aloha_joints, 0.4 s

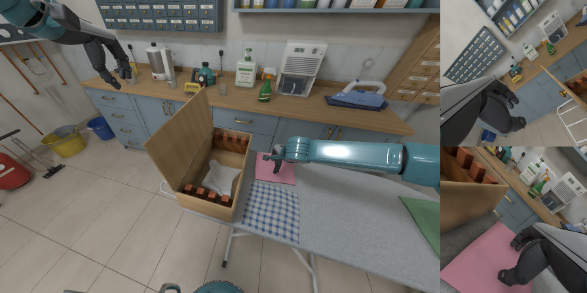R joints 92 37 -110 95 43 -59 86, 575 -186 903, 2 0 -100, 99 -11 2, 55, tips 15 12 124, 21 82 125, 4 82 125. L joints 106 61 -60 113 72 -92 46, 501 295 1268, 21 0 -98, -98 0 -21, 30, tips 15 -24 124, 21 -69 126, 4 -69 126. Torso joints 334. Base. Head 6 43. Camera 141 8 1395, 73 7 -68, 10 -99 0
[1.852, 1.071, -1.045, 1.966, 1.256, -1.605, 0.809, 0.31, 0.015, -0.024, 0.124, 0.021, -0.069, 0.126, 0.004, -0.069, 0.126, 1.603, 0.638, -1.922, 1.663, 0.744, -1.025, 1.508, 0.57, 0.015, 0.012, 0.124, 0.021, 0.082, 0.125, 0.004, 0.082, 0.125, 0.334, 0.000, 0.000, 0.000, 0.101, 0.752]

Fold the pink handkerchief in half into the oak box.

[1.851, 1.070, -1.046, 1.965, 1.255, -1.605, 0.809, 0.32, 0.015, -0.024, 0.124, 0.021, -0.069, 0.126, 0.004, -0.070, 0.126, 1.586, 0.636, -1.924, 1.655, 0.727, -1.017, 1.516, 0.58, 0.015, 0.012, 0.124, 0.021, 0.081, 0.125, 0.004, 0.082, 0.125, 0.334, 0.000, 0.000, 0.000, 0.100, 0.752]
